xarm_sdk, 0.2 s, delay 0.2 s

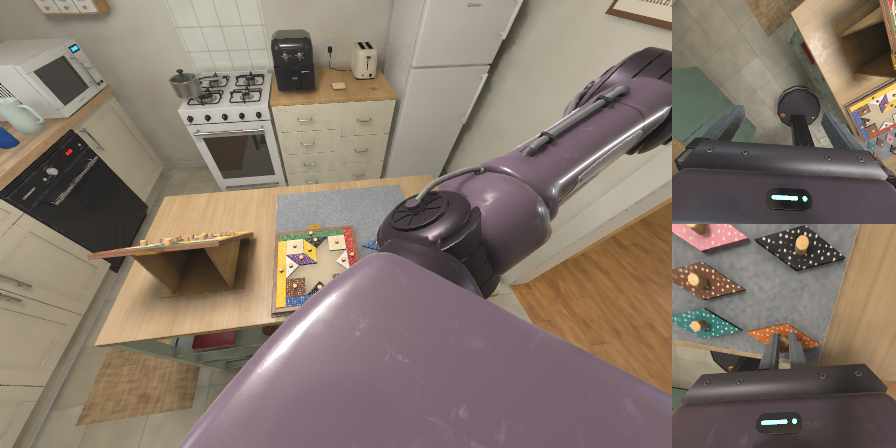R 6 -464 36, 14 -10 -98, -57 -82 0, 13. L 510 222 452, 0 0 -100, 0 -100 0, 110. Base. Head -57 52. Camera 94 -64 718, 33 -51 -79, -84 -54 0
right.set_servo_cartesian([6.0, -463.8, 36.3, -179.9, -10.0, -34.9])
right.set_gripper_position(97)
left.set_servo_cartesian([509.9, 222.4, 451.8, -180.0, 0.1, 0.0])
left.set_gripper_position(850)
base.move(0.0, 0.0, 0.0)
head.move(-57.0, 52.3)

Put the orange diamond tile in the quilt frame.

right.set_servo_cartesian([17.7, -466.1, 69.5, -179.9, -10.2, -34.6])
right.set_gripper_position(56)
left.set_servo_cartesian([510.0, 222.1, 451.8, -180.0, 0.1, 0.0])
base.move(-0.1, -0.2, 0.0)
